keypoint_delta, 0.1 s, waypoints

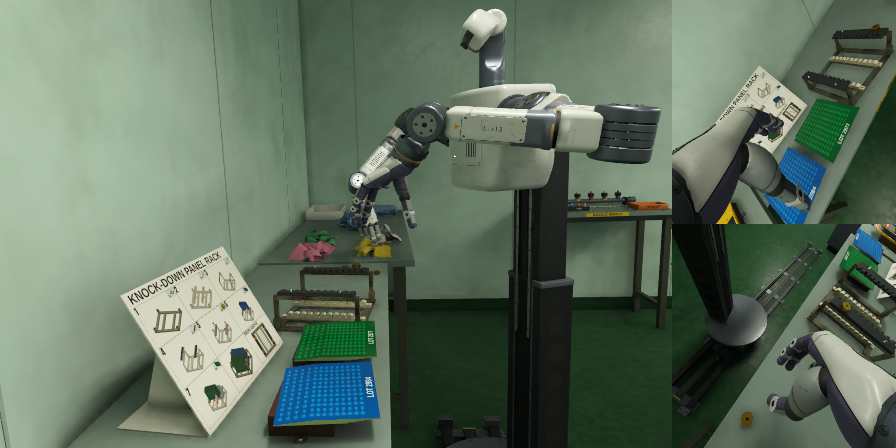R 135 357 1786, 22 95 24, 4 24 -97, 42, tips 15 18 124, 23 75 126, 6 75 125, -10 40 66, -21 39 60. L 97 161 995, 0 100 1, 81 0 -59, 96, tips 15 12 123, 21 -106 124, 4 -106 125, -13 -107 122, -28 -104 102. Base. Camera 1336, -1 16 99, 100 5 0

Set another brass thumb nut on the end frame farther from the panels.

R515492535488510490499501480t499499500i500502500m500500500l500500499 L500500500 B500500500
